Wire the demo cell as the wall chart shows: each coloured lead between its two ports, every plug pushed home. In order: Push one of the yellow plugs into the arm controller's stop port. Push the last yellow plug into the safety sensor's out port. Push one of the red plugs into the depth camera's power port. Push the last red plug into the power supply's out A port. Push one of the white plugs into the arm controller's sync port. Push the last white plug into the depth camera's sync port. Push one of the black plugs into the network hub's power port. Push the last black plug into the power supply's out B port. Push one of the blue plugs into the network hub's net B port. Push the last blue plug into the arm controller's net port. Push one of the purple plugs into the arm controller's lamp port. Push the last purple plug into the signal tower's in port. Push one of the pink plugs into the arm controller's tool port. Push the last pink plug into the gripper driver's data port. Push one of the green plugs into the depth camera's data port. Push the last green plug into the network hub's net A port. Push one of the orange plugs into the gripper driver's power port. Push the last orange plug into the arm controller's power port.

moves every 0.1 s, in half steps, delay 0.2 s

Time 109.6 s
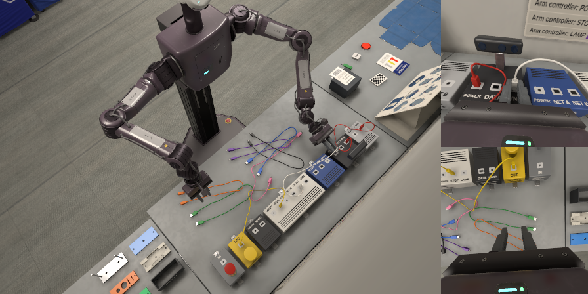C562 R452812351517597482426500433030e377732400 L605847415562537431425500433012e564767521

L500504504
hold
hold
L500504502502500500514
hold
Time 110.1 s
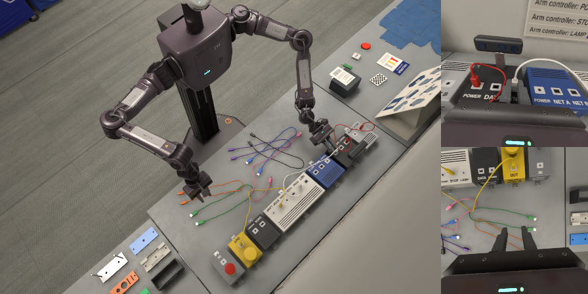C562 R452812350517597482426500433030e377732400 L605847415561538431425500434012e564767521

hold
L500504502500500502500
hold
hold
L494490510
L485480519502500502500
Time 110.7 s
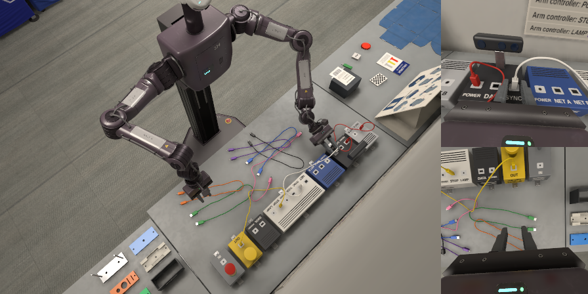C562 R452812350517597482426500433030e377733400 L605848415561538431425500434026e564767521

L471472531506498504500
L454462544512498509500e518458543
L438462547517498517500
L422470541523496525500
L410480534529496529500
